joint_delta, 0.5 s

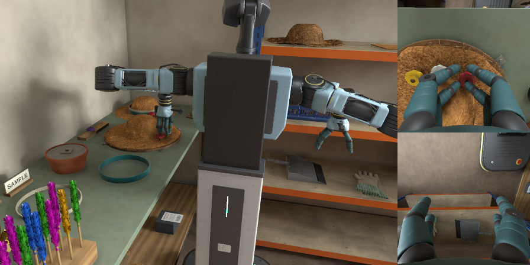R joints 114 117 -123 139 75 -91 -65, 271 -390 844, 0 0 -100, 0 100 0, 112, tips 19 -66 131, 19 66 131, -19 66 131, -19 -66 131. L joints 87 105 -106 138 74 -77 35, 290 371 823, 1 4 -100, -100 -1 -1, 11, tips 18 13 131, 19 -14 131, -19 -14 131, -19 9 131. Torso joints 635. Base. Camera -1047 -89 1386, 91 20 -37, 22 -97 3

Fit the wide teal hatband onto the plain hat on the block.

Rt500500500i500500500m500500500r500500500 L507508512495531488488503t500502500i500500500m500499500r500507500 B500500500
